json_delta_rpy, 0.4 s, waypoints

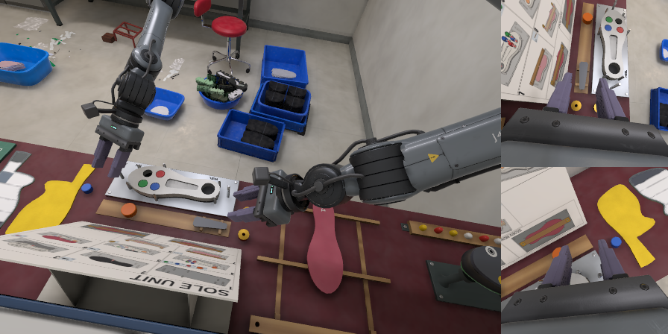R 586 -12 110, 70 26 -67, 36 -93 0, 44. L 408 291 167, 44 -54 -72, -78 -62 0, 40. Base. Camera 580 458 646, -44 -39 -81, -76 64 10

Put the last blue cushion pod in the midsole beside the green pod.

{"right": {"position": {"x": 61.6, "y": -45.7, "z": -15.7}, "rotation": {"roll": -0.1, "pitch": -0.1, "yaw": 12.1}}, "left": {"position": {"x": 0.2, "y": 0.1, "z": 0.1}, "rotation": {"roll": 0.1, "pitch": 0.0, "yaw": 0.0}}}
